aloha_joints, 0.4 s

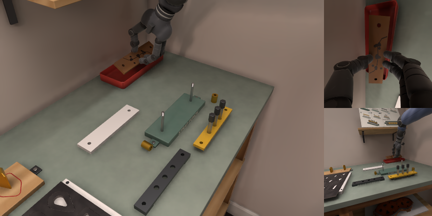R joints 121 39 -122 80 -54 15 -65, 1028 -319 951, 46 17 -87, -82 -31 -49, 26, tips 0 -25 177, 15 24 179, -15 24 179. Torso joints 465. Base. Camera 297 172 1403, 60 -50 -62, -61 -79 4
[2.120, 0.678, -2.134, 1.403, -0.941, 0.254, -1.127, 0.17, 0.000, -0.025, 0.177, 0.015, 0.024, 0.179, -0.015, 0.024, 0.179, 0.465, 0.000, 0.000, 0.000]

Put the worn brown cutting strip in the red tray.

[2.100, 0.682, -2.138, 1.378, -0.871, 0.229, -1.140, 0.07, 0.000, 0.005, 0.162, 0.015, -0.001, 0.168, -0.015, -0.001, 0.169, 0.464, 0.000, 0.000, 0.000]
